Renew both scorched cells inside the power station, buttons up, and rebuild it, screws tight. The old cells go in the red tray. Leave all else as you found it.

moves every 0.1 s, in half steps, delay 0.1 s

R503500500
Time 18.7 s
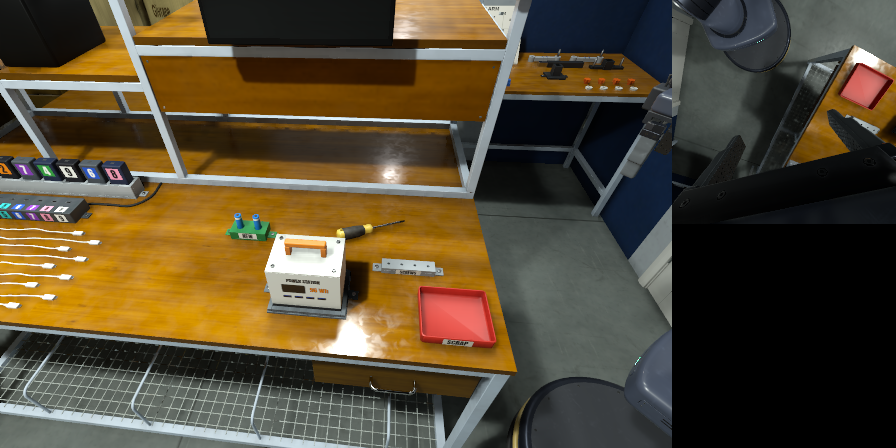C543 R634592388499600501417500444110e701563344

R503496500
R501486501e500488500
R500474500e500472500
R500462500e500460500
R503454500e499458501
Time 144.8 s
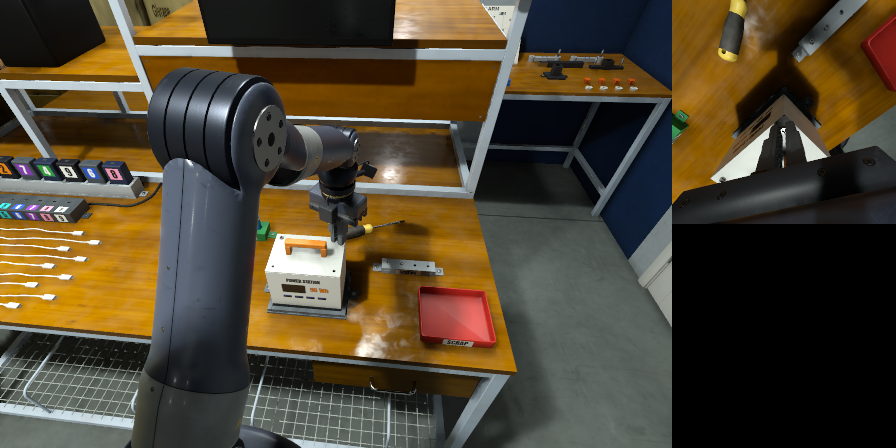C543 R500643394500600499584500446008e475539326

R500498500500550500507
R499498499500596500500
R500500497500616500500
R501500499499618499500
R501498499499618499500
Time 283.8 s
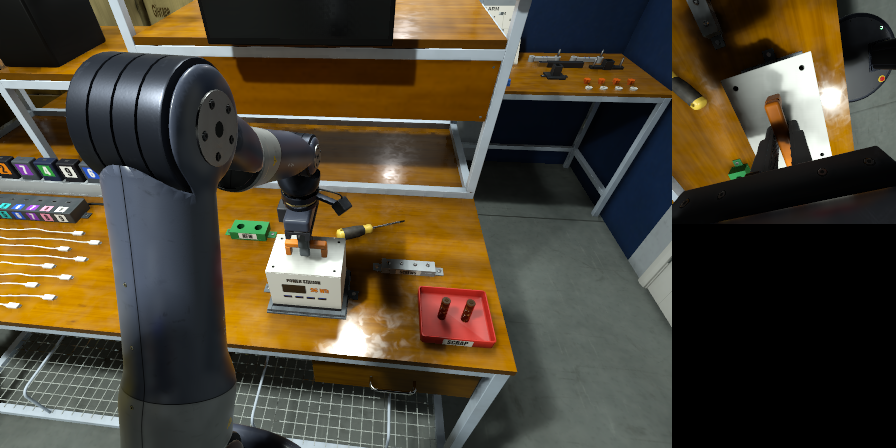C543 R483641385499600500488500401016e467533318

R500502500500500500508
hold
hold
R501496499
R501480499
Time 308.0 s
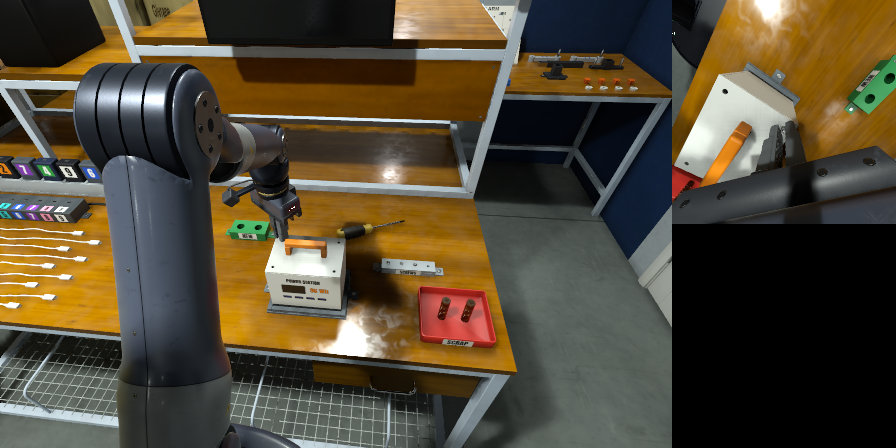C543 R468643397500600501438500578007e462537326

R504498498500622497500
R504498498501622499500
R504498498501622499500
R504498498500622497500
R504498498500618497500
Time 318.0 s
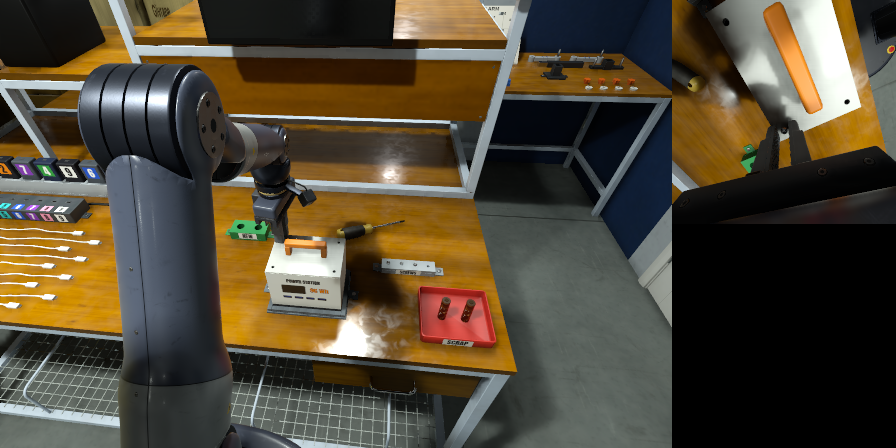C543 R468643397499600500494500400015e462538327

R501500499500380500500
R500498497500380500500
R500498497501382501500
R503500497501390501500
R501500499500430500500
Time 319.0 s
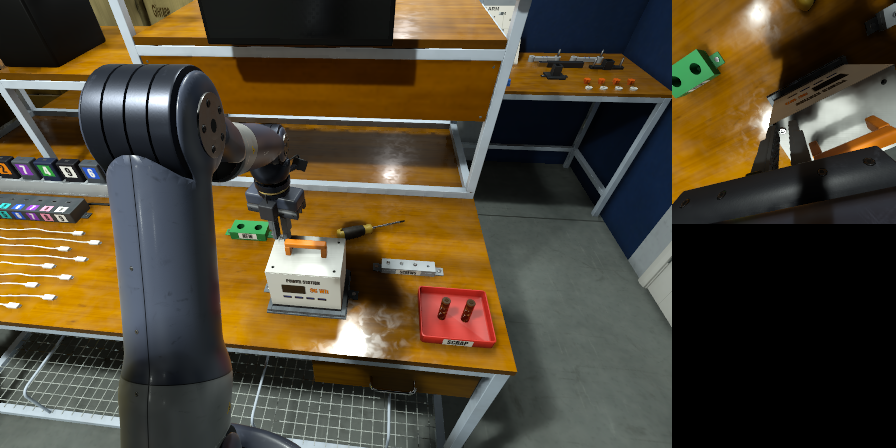C543 R468643397500600499595499469015e462538327

hold
R503498497
R503498497500508500500
R503498497500550500500
R503498497500596500500
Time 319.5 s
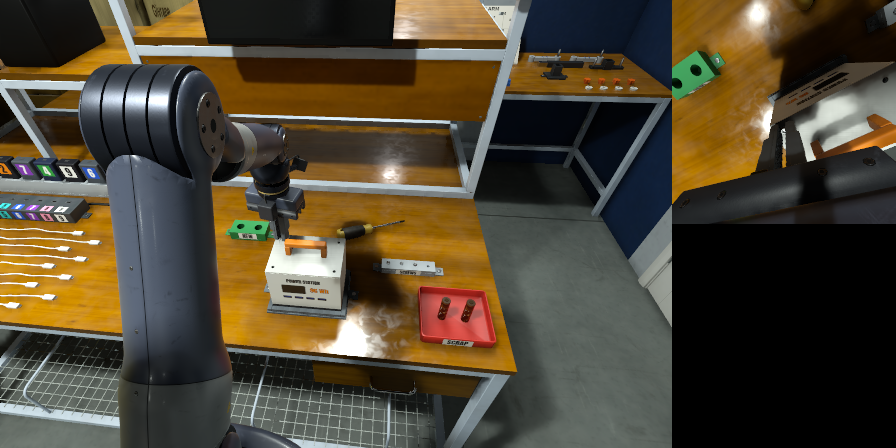C543 R468643397500600499590500456008e462538327

R503498497499616499500
R503498497499622499500
R503498497500622497500
R501498499500618497500
R501498499499618499500
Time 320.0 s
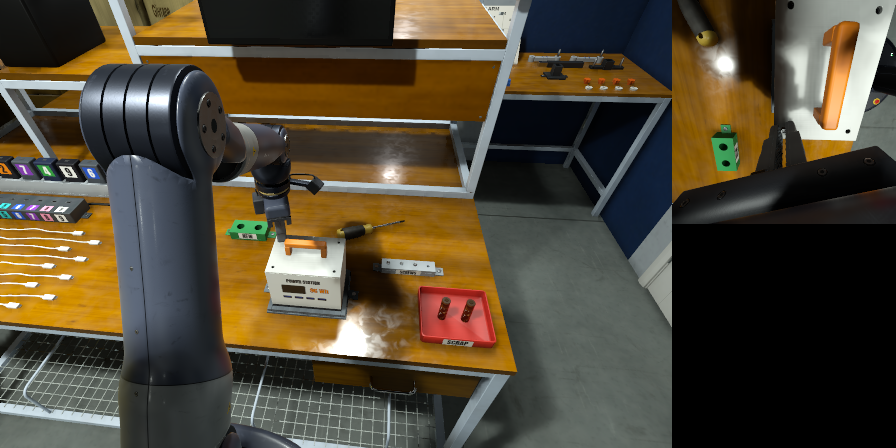C543 R468643397499600500500500400008e462538327

R501498499500618500500
R501498499501620499500
R503498500500618497500
R503498500500618500500
R503498500500618500500
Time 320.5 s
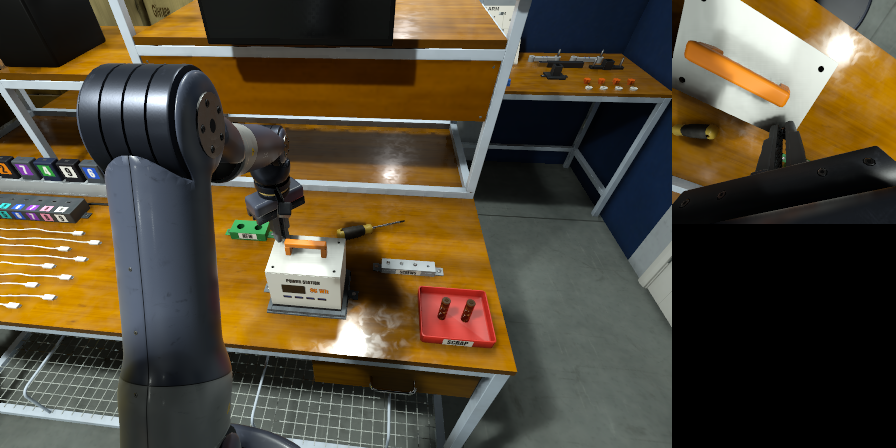C543 R468643397499600500416500446008e462537327

R503498500501620499500
R504500498500620497500
R504498498500622497500
R504498498500620500500
R504500498501622499500
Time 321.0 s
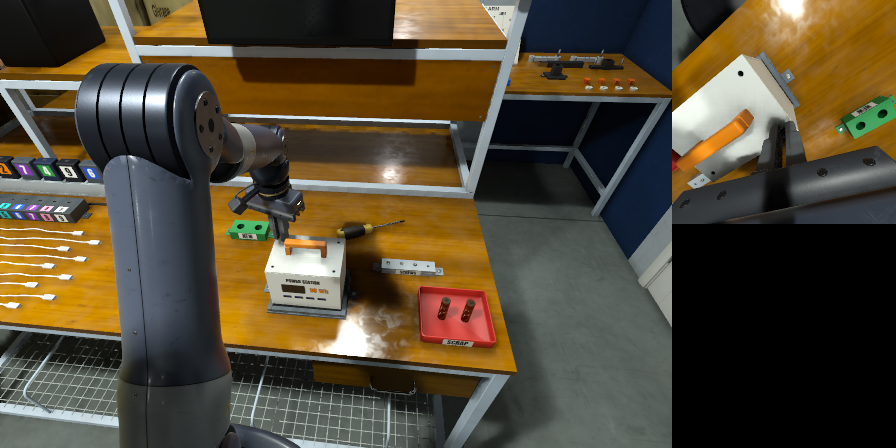C543 R468643397500600501422500562008e462537327

R504500498500618497500
R504498498500618497500
R506498497500620500500
R506498497501620499500
R506500497500620497500
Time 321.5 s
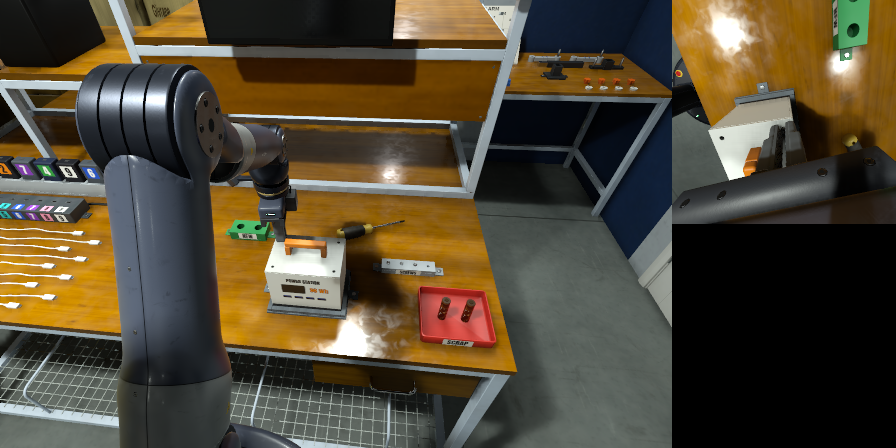C543 R468643398500600500521500598008e462537327

R504500496499622499500
R506498497499622499500
R506498497500620497500
R506500497500610497500
R504500496500570497500
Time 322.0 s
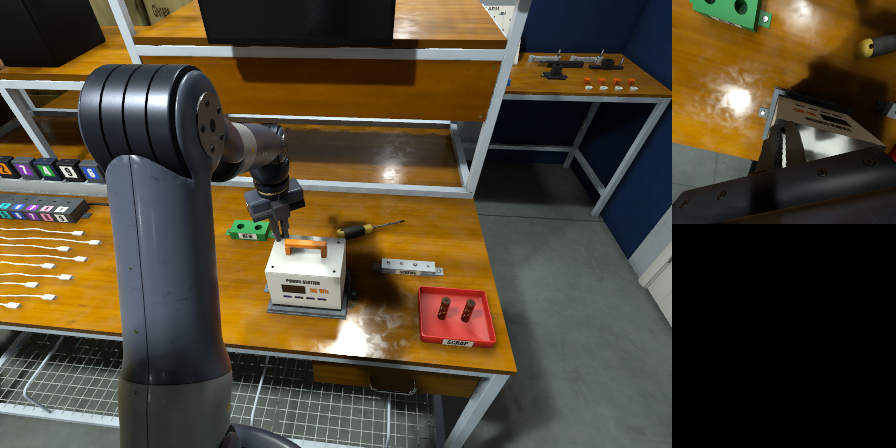C543 R468643397500600499597500526008e462538327

hold
R504498496500504500500
hold
hold
R504500498500450500510
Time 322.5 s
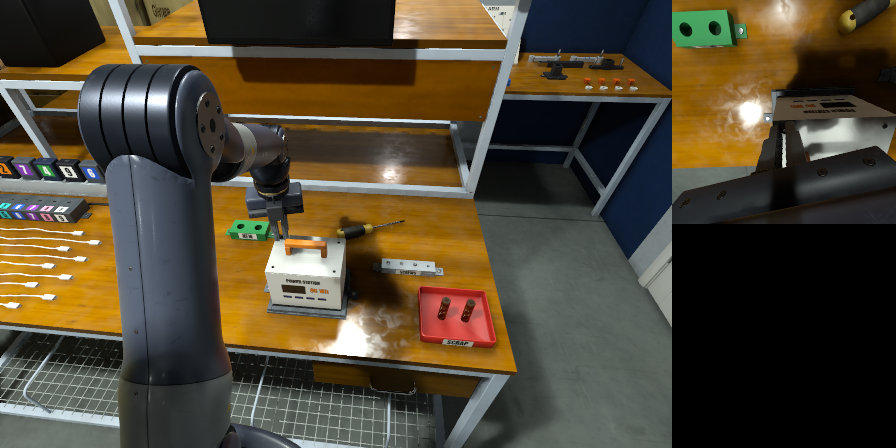C543 R468643397500600499599500514008e462538327

R504500498500400500507
R503498497500382500500
R500498497500380500500
R501498499500382500500
R501500499499382501500
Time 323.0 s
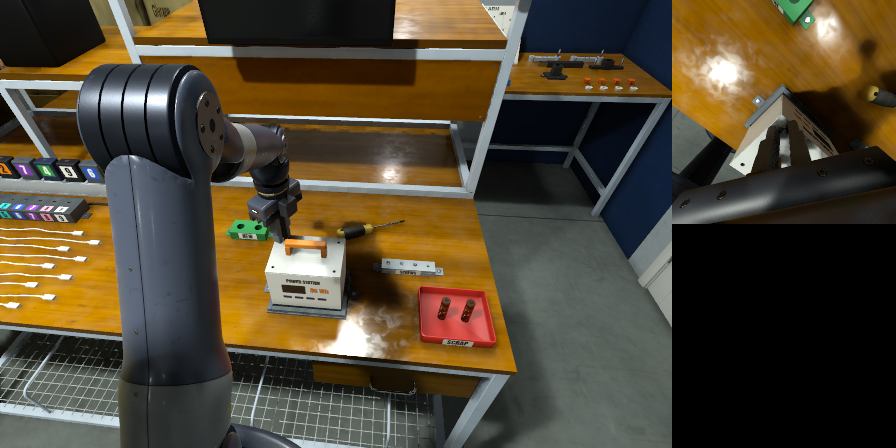C543 R468643397501600500539499592015e462538327

R501500499499380501500
R501498499501380501500
R500498497501380501500
R500498497499382501500
R500500497499380501500
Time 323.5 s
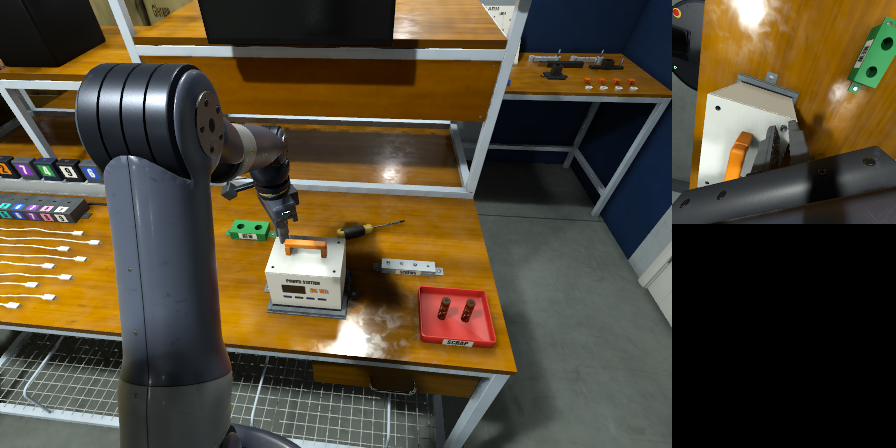C543 R468643397501600501442500582015e462537326

R501500499501382501500
R501498499501382501500
R500498497500378500500
R499498499500378500500
R499498499499380501500
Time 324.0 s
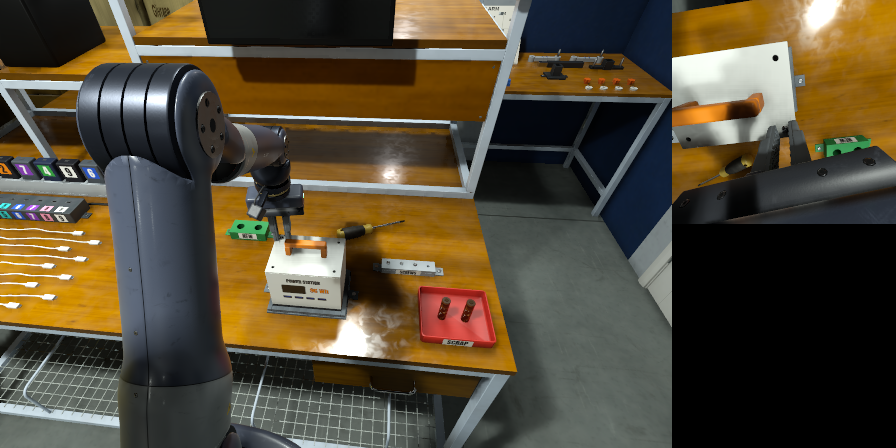C543 R468643397500600501404500472015e462537326

R501500499499382501500
R501500499501380501500
R501498499501380501500
R501498499500380500500
R501500499500378500500
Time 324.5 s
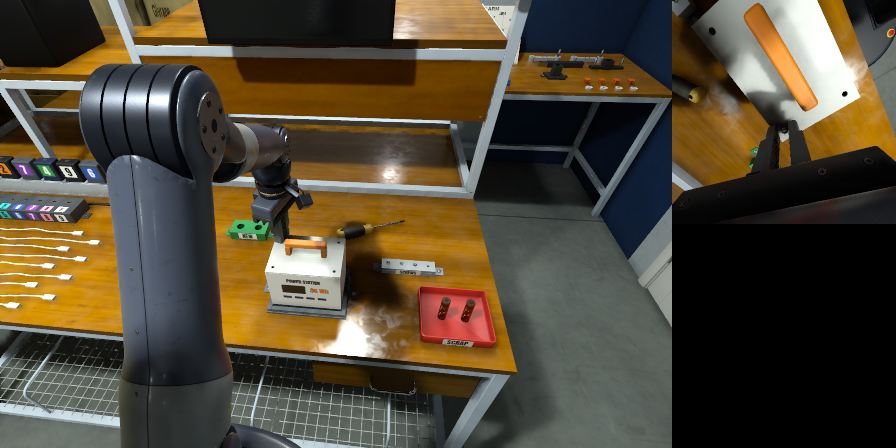C543 R468643397499600500483500401015e462538327

R500500497501382501500
R500498497500382503500
R501498499500382500500
R501498499500380500500
R501498496500386500500
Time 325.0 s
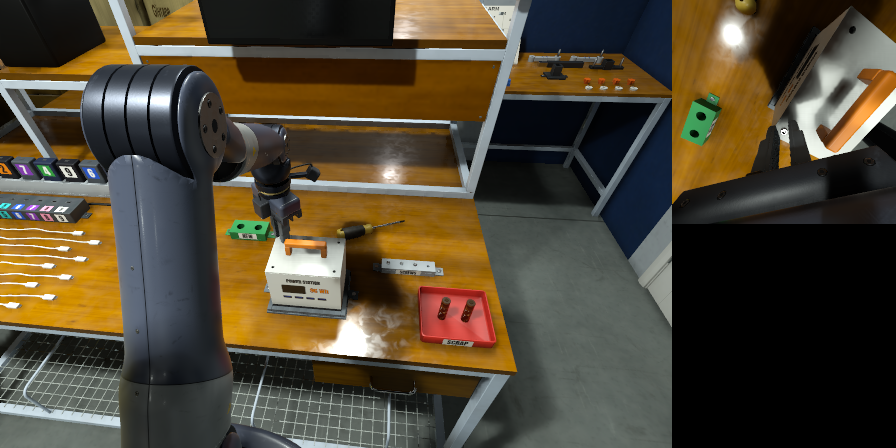C543 R468643397500600499581499441015e462538327

R503500497501430501500
R501500499501474501500
hold
hold
R500498497500500500485
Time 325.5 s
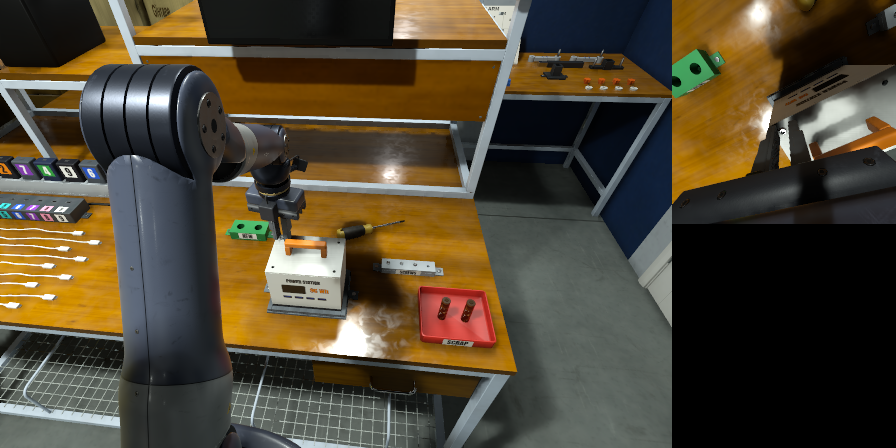C543 R468643397500600499595500469015e462538327

hold
hold
hold
R504498498500510500500
R503498497500550500500
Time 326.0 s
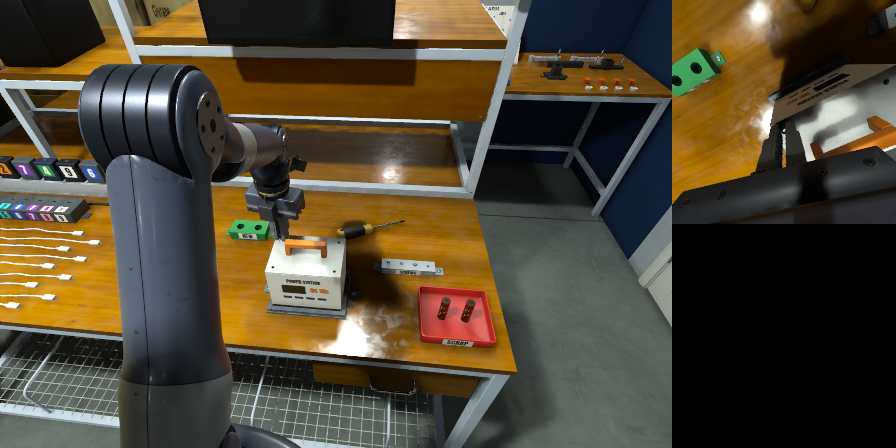C543 R468643397500600499595500467008e462538327

R503498497499594499500
R501498499499618499500
R501498499499620499500
R501498499500618497500
R503498500500618497500
